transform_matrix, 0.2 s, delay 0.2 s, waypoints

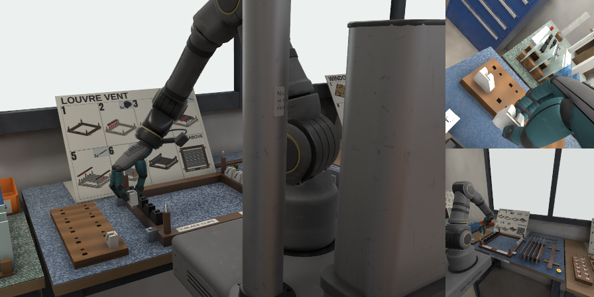R 386 187 90, 1 0 -100, 0 100 0, 11, tips 13 27 104, 18 51 105, 4 51 105. Base. Camera -446 440 421, 83 -49 -26, -51 -86 -1
matrix: -1.000 -0.003 0.005 0.386 -0.003 1.000 0.000 0.187 -0.005 0.000 -1.000 0.090; gripper: 0.011; thumb: 0.013 0.027 0.104; index: 0.018 0.051 0.105; middle: 0.004 0.051 0.105
base: 0.000 0.000 0.000

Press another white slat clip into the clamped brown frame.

matrix: -1.000 -0.004 0.002 0.389 -0.004 1.000 -0.002 0.120 -0.002 -0.002 -1.000 0.085; gripper: 0.000; thumb: 0.014 0.043 0.099; index: 0.017 0.041 0.101; middle: 0.004 0.044 0.102
base: 0.000 0.001 0.000
